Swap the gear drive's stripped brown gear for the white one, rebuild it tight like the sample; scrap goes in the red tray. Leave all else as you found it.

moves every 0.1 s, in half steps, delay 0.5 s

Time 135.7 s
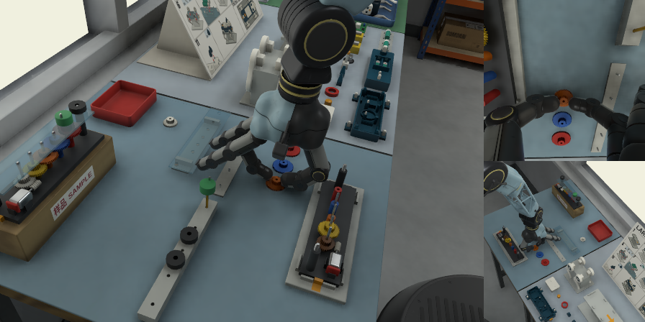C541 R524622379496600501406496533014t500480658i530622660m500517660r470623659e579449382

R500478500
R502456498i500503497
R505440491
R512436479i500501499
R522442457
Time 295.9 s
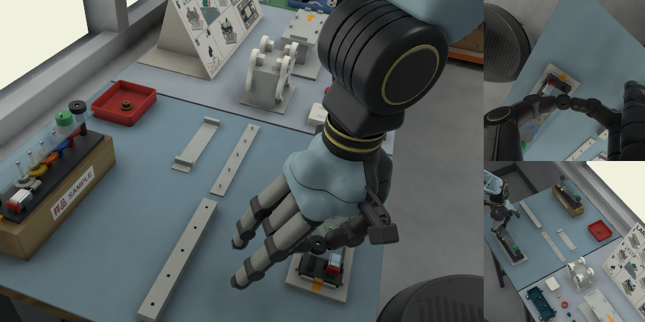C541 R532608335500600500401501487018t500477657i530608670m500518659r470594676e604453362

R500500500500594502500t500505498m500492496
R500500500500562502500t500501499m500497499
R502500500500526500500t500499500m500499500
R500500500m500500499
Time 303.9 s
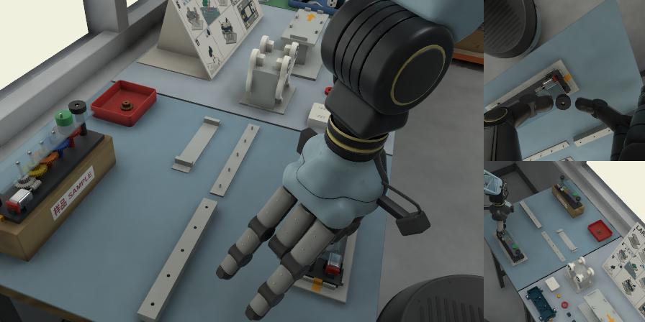C541 R532608334499600500425500434034t500471658i530625657m500527660r470623658e604453366

R502500502500400500500
R502500502500398500500
R500502502500398500500
R500502500500400500500t500502500m500498500r500502498
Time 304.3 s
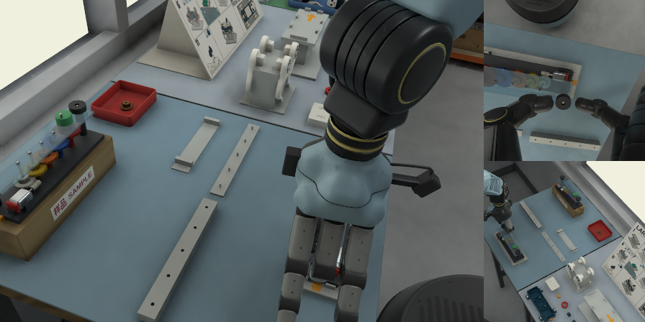C541 R532608334500600500490500400034t500471658i530625657m500527660r470622659e601456376

R500500502500402500500t500506500m500494500e486530558
R500500502500404500500t500509500m500495500
R500500502500436500500t500504500m500495500r500503497
R500500500500474500500t500498500m500495500
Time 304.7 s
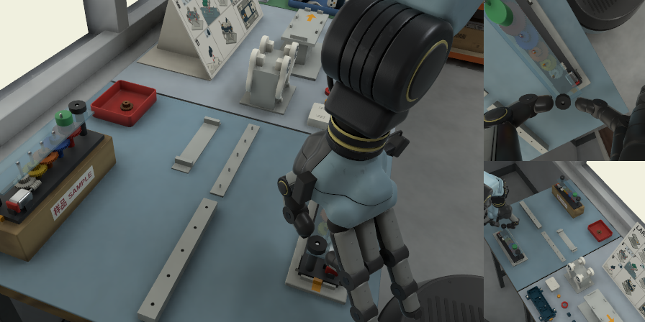C541 R532608334500600500561500421034t500471658i530625657m500527660r470622659e600459386

R502500498m500495500
Rt500500499i500499501m500497498r500503497
Rt500504498i500496504m500493496r500499500
R500500500500504500500t500507496i500492507m500490494r500495504
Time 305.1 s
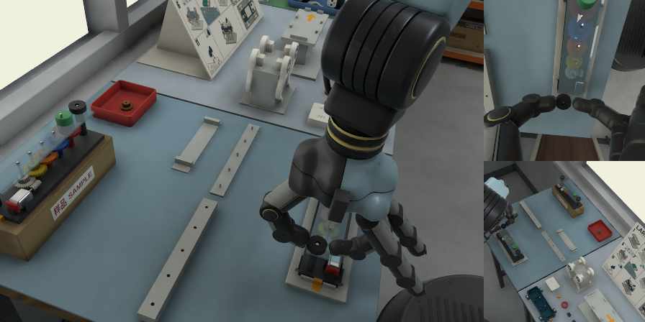C541 R532608335500600499598500480023t500476658i530625657m500523660r470621660e597465398

R500500498500534500500i500491507m500491495r500493505
R500498498500572500500t500508497i500492506m500490495r500495504
R500498498500596500500i500492506m500490496r500497502
R500498498500602500500i500492505r500499500
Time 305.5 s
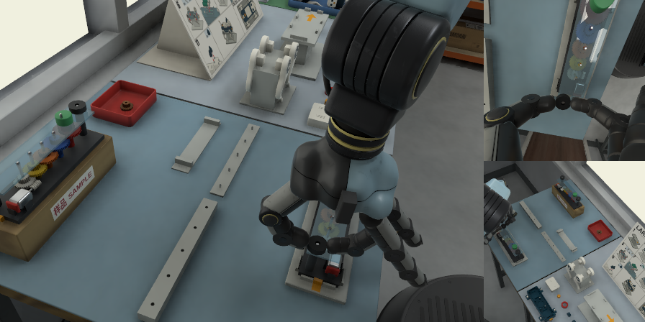C541 R532608335500600499599500484022t500474658i530624657m500519660r470620661e596466399

R500498498500600500500i500492505r500499501
R498498498500600500500i500493504r500496502
R498498498500600500500i500493504r500494503
R498498500500600500500i500493504r500496502
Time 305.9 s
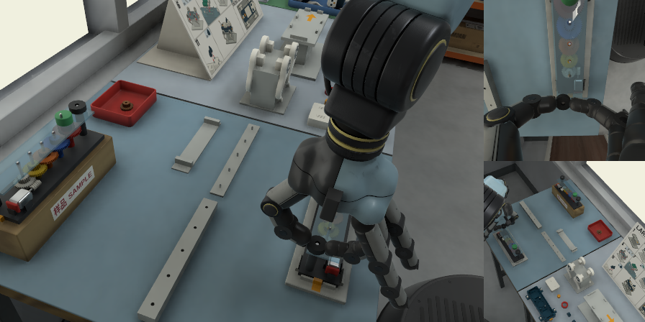C541 R532608334500600500588500452019t500476657i530614666m500518659r470609669e597464395

R498498500500600500500i500494503r500495503e508486461
R498500500500600500500i500496502r500494503
R498500500500600500500
R500498500500600500500i500497501r500497501
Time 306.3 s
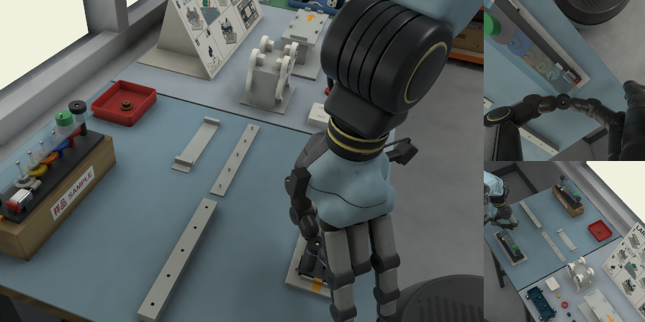C541 R532608334500600500531500405018t500477657i530605671m500518659r470607671e600458383

R500498500500602500500r500497501
R500498500500602500500
R500498500500590500500i500498501r500497501
R500500502500554500500
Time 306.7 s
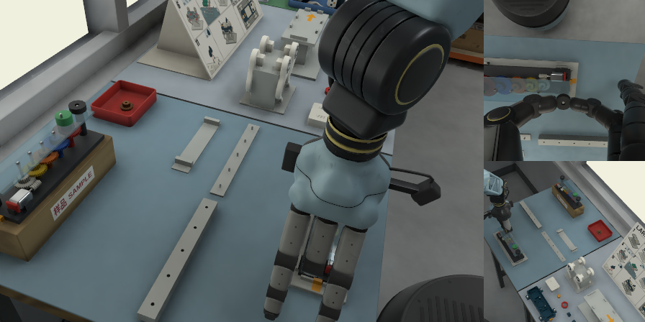C541 R532608334500600500458500409018t500477657i530598675m500518659r470600674e601455374

R500500500500520502500
R500500500
R500500500500500500500
hold
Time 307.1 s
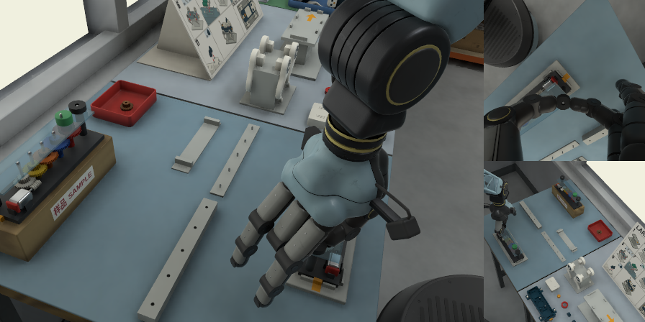C541 R532608334500600500408500461018t500477657i530596676m500518660r470596676e603453365

hold
Rt500505498m500492496
Rt500501499m500498499
Rt500499500m500501500
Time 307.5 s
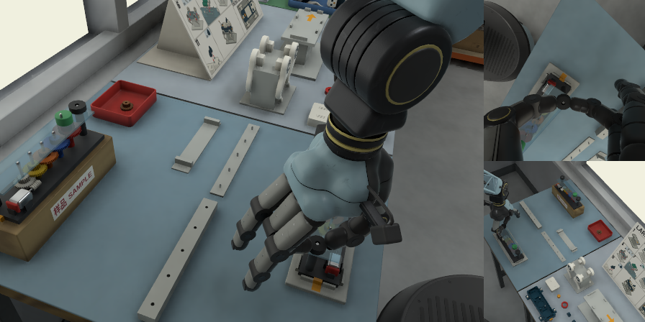C541 R532608334500600500403500476018t500477657i530594677m500518660r470594676e604452362

hold
Rt500499500m500501500
Rt500499500
Rt500496500m500503500
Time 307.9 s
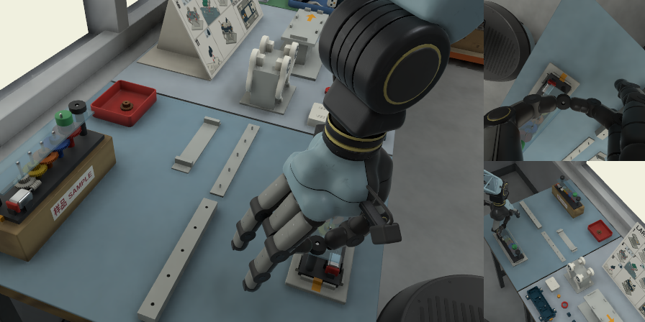C541 R532608334500600500403500476018t500477657i530594677m500518660r470594676e604453362

Rt500493501i500511494m500508500r500511494
Rt500493501i500519490r500517491
Rt500497500i500520488m500504500r500517491
Rt500501500i500516489r500515490
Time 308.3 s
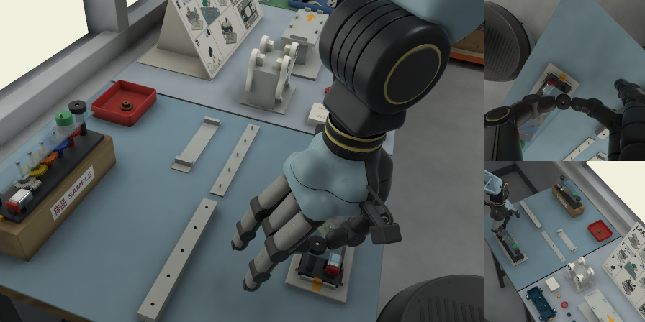C541 R532608334500600500403500476022t500475657i530594677m500520660r470594676e604452362

Ri500510492r500514490
R500496502i500509492r500511491
R500482502500502500500i500506495r500507494
R499470508498512500500
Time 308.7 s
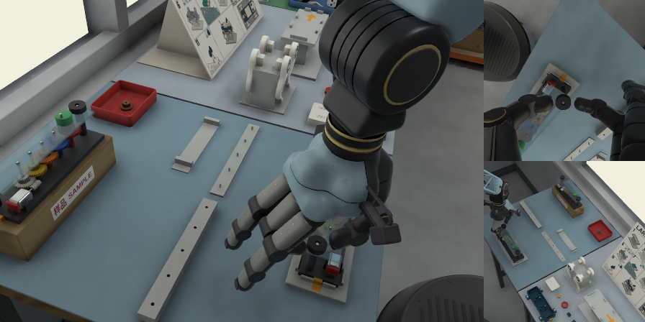C541 R532608334500600500403500476034t500469658i530608670m500527660r470607670e604453362

R499476528498540500500i500502498r500505496
R499490548500568500500r500505496
R500500552500576500500
R499502544500564500500r500501499
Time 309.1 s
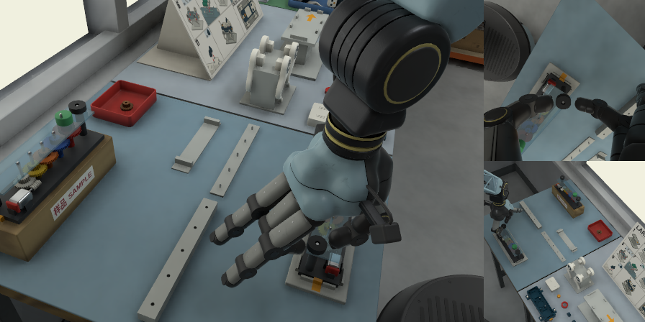C541 R532608335500600500403500476033t500471658i530621660m500527660r470622659e604452362

R499502528500536500500
R501502510500512500500
R502500500
Rr500502498
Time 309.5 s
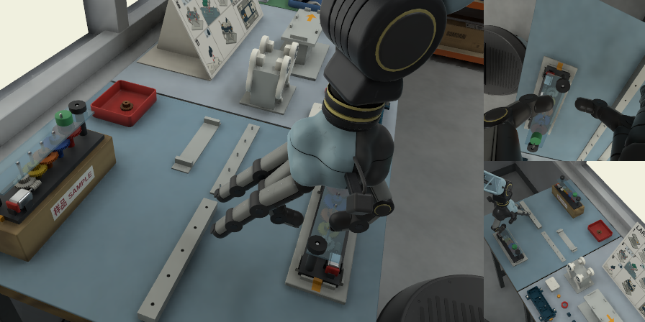C541 R531604341500600500401500511033t500471658i530624657m500527660r470624657e608450362

hold
hold
R500510500
R500526500
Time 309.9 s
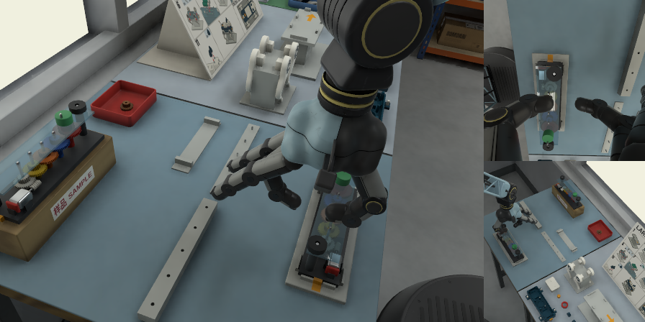C541 R531604346500600500406500534033t500471658i530624657m500527660r470623658e609450362

R500530498
R500522498
R502512500
Rt500499501
R500486502
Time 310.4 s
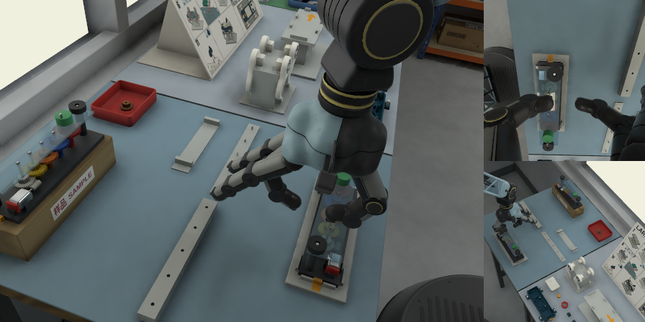C541 R531605346500600500406500533033t500471658i530624657m500527660r470623659e608450361

R500452502
R505456514
R512498533
R512534535
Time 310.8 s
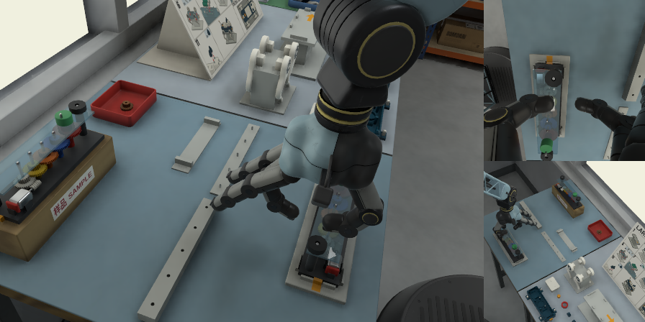C541 R531609346500600500406500533032t500472657i530624657m500527660r470623659e605452361

R506532517
R502520502
R500516500
R500510502
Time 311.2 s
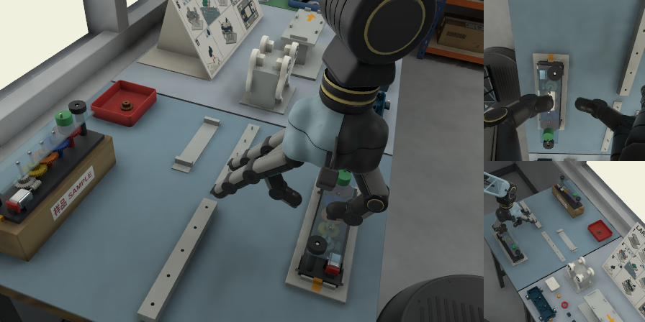C541 R532602347499600500406500533033t500471658i530624657m500527660r470623659e610449361

hold
R498486500
R498452502
R505458514
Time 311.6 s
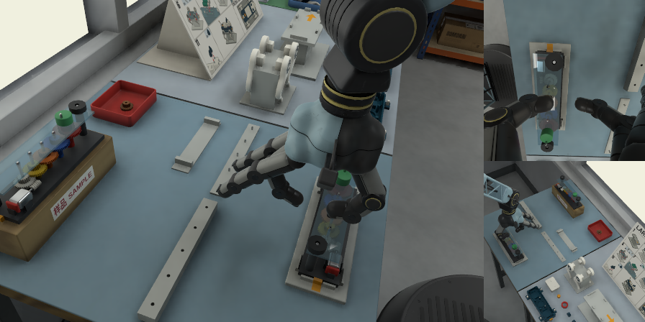C541 R533608351500600500406500533033t500471658i530624657m500527660r470623659e607451363

R514500535
R512534537
R506532519
R502520504
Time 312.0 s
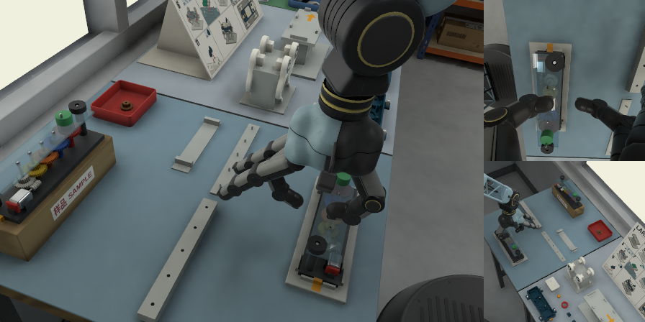C541 R533608351500600500406500533033t500471657i530624657m500527660r470623659e608451363

R500516500
R500510500
hold
R500486500
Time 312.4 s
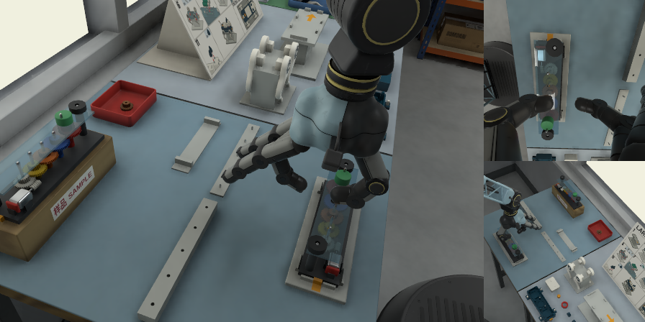C541 R535606356500600500406500533034t500470658i530624657m500527660r470623659e611449365

R500452502
R506458515
R514500537e510498519
R512534539
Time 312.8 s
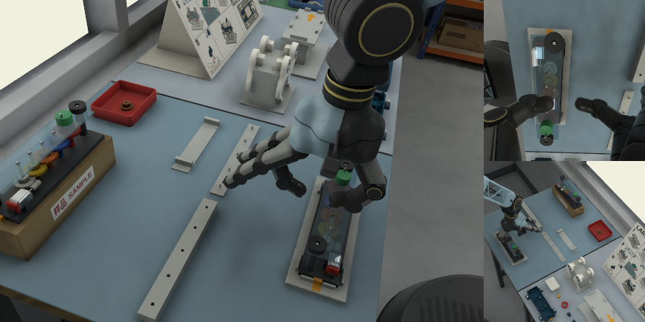C541 R535609357500600499406500533033t500471657i530624657m500527660r470623659e609450365

R506530521
R504520502
R502516498
R500512500
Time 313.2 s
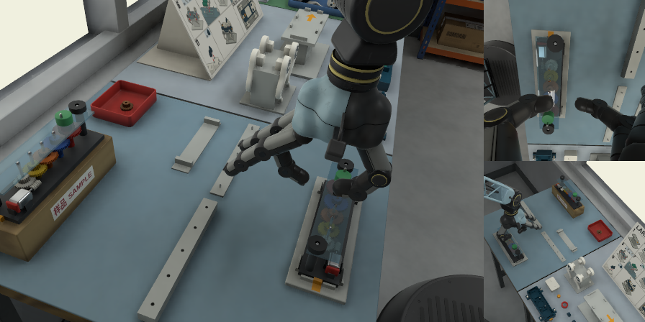C541 R536602358499600500406499533034t500470658i530624657m500527660r470623659e614448365

hold
R500486500
R500452502r500502498
R506444503500510496500t500503501m500496500
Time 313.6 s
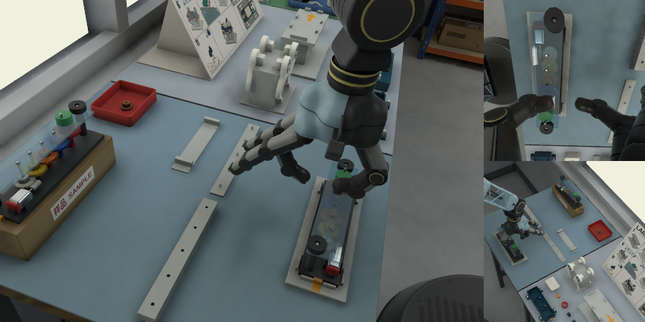C541 R537608363500600500406500533034t500470658i530624657m500527660r470623659e611449368

R513466509497526490500t500505500m500495500
R516492514492542485500t500505500m500495500
R520500518488554481500t500504500m500495500
R522502520484560480500t500503500m500495500
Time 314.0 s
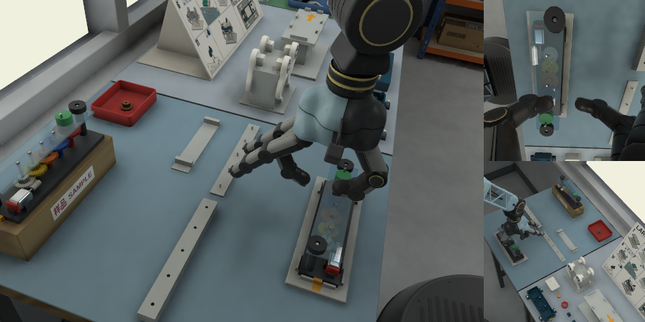C541 R537608363500600499406500533033t500471657i530624657m500527660r470623659e611449368

R522504520482560482500t500503500m500496500
R520506516484552486500t500503500
R517510512487538489500t500500499m500499500
R509510507491522495500t500501498i500499502m500496498r500502498
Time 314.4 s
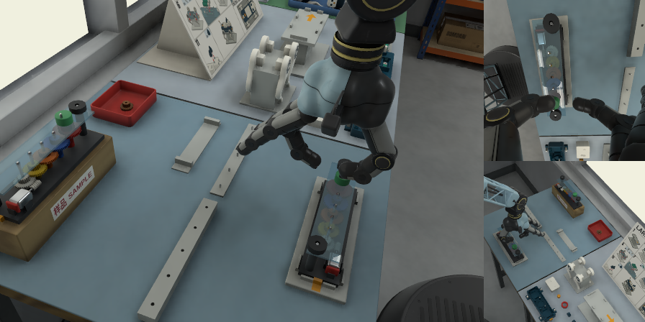C541 R540600364506600497413506549026t500474658i530624657m500523660r470622660e616447368

Rt500501500i500501500m500499500r500503497
R500500500500502500500t500501499i500500501m500498499
Rt500504499i500496503m500495498r500501499
Rt500502500i500499500m500502501r500505496
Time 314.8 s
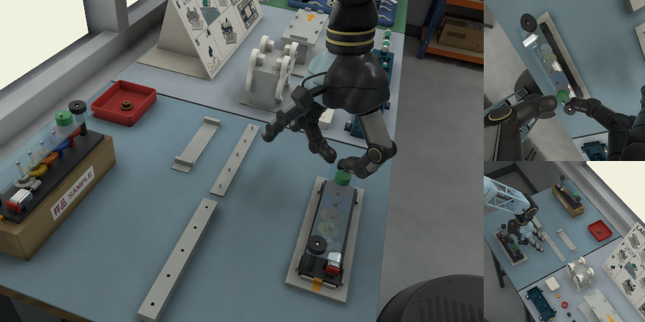C541 R544601368514597481442523578018t500477658i530624657m500518660r470622660e614449373

R500504500i500501499
R500514500m500504502r500504497
R500518500
R500518500
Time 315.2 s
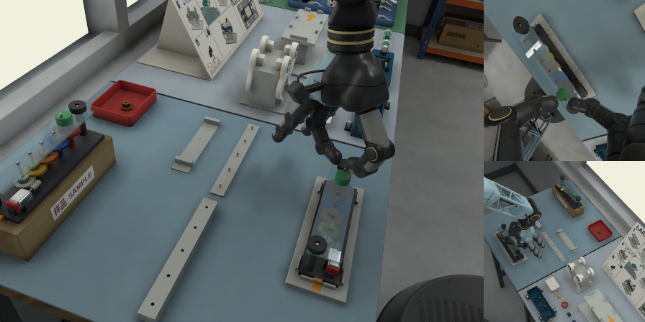C541 R546602369514596476451527583015t500478658i530625657m500516659r470621660e613449375

R502516500
R502516498
R502512498t500500501
R500510500500500500500
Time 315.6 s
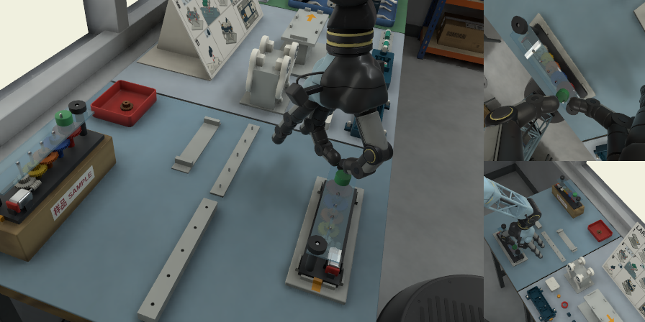C541 R545603369514596477451527583014t500480657i530624657m500517660r470625657e612450375

Rt500499503
Rt500499504
hold
R500480500t500499505
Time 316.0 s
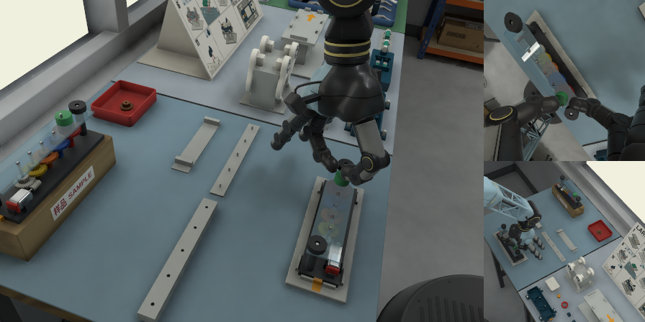C541 R546606368514596476451527583014t500480656i530624657m500518660r470624658e610451376

R500436500t500498505m500501500
R502400498507500505500t500495501m500505500
R504390498519500510500t500492499m500508500
R504400496526500513500t500490498m500510500
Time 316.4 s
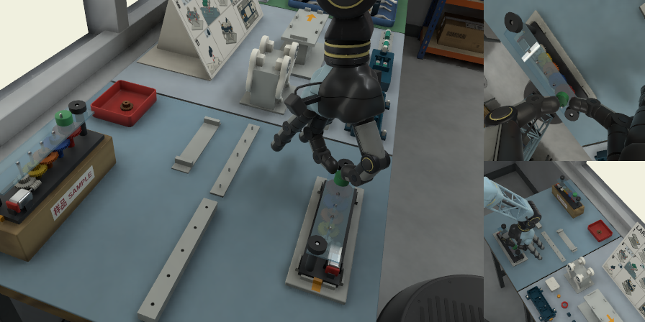C541 R546607368514596476451528583014t500481656i530624657m500518660r470624658e609451376

R502408496526500513500t500488500m500511500
R502422498521500512500t500489500m500511501
R502442498517498508500t500492501
R500466498511498505500
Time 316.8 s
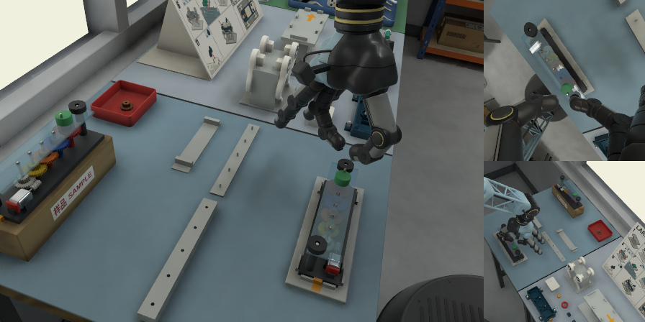C541 R546592368511597480451523584019t500478660i530624657m500520660r470624658e619446372

R498486500
hold
hold
hold
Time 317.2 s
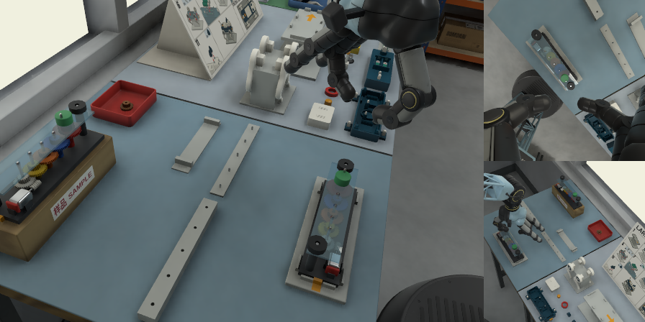C541 R546574368502600496449504586044t500465659i530624657m500533661r470624658e638439362

hold
hold
hold
hold
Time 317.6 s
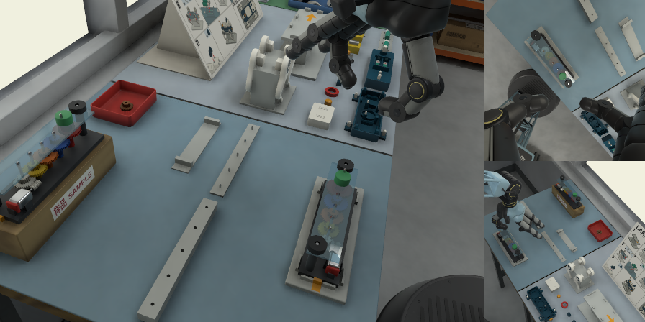C541 R546571368500600500449500586050t500462659i530624657m500535661r470624658e642438361

hold
hold
hold
hold
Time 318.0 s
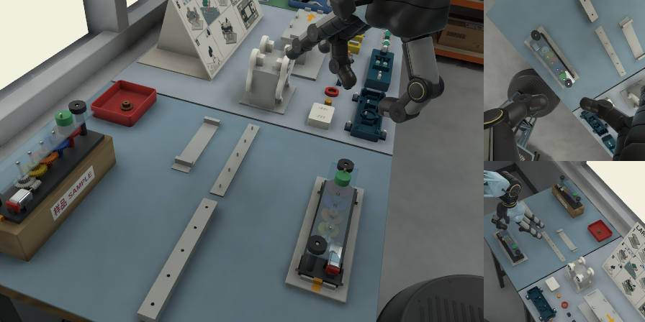C541 R546571368500600500449501586050t500462659i530624657m500535661r470624658e642438361

hold
hold
hold
hold
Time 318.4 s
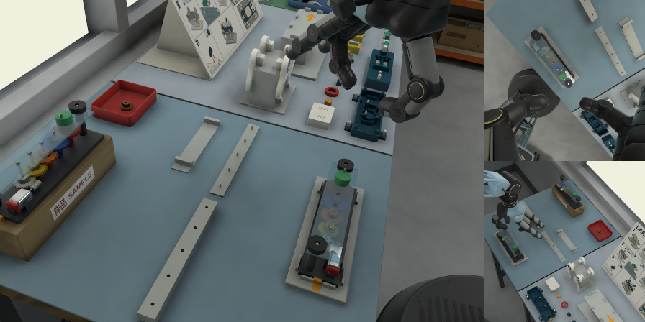C541 R546571368500600500449501586050t500462659i530624657m500535661r470624658e642438361

done
